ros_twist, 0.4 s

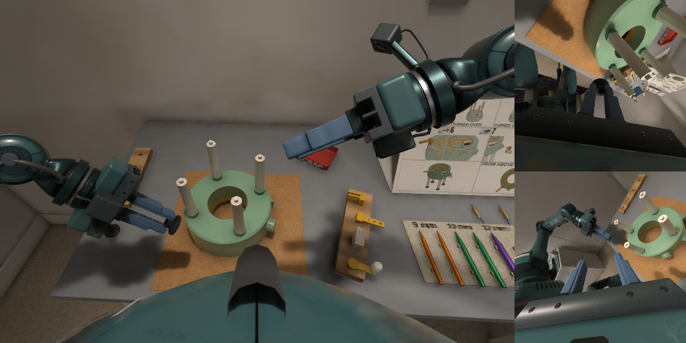R 333 -55 338, -2 87 -50, 66 -36 -66, 51. L 327 161 173, -2 -70 -71, 59 -58 56, 16. Base. Head 0 49. Camera 107 0 553, 66 0 -75, 0 -100 0

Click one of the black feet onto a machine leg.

right_twist: {linear: {x: -0.005, y: 0.005, z: -0.070}, angular: {x: 0.97, y: -0.14, z: 0.02}}
right_gripper: {position: 0.055}
left_twist: {linear: {x: 0.003, y: -0.174, z: 0.154}, angular: {x: -1.00, y: 0.17, z: 0.11}}
left_gripper: {position: 0.009}
cmd_vel: {linear: {x: 0.000, y: 0.000}, angular: {z: 0.000}}
head: {pan: 0.00, tilt: 0.00}
